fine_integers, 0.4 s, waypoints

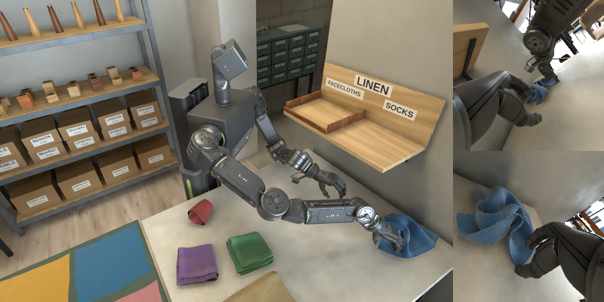R 718 -86 29, 11 3 -99, 97 22 11, 41, tips 13 13 105, 18 66 105, 4 66 105, -11 66 102, -23 68 92. L 520 -7 113, 46 -4 -89, -88 9 -46, 38, tips 12 -14 105, 18 -65 105, 3 -65 105, -11 -66 102, -23 -67 92. Base. Camera 542 -847 907, -41 70 -58, 89 46 -8
71799,-8648,2892,19196,23957,1393,4094,1274,1271,10458,1751,6645,10530,381,6606,10517,-1092,6625,10198,-2309,6824,9158,51965,-743,11331,-18585,20565,-4976,3820,1238,-1386,10471,1807,-6460,10541,309,-6471,10521,-1082,-6558,10230,-2343,-6698,9175,0,0,0

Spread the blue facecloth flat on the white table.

72053,-8637,1149,19343,23914,1246,4112,1278,1251,10458,1749,6663,10532,384,6613,10515,-1088,6560,10203,-2305,6841,9156,51956,-770,11335,-18580,20569,-4974,3777,1241,-1335,10469,1804,-6475,10542,307,-6462,10522,-1080,-6576,10233,-2335,-6718,9172,-9,9,1
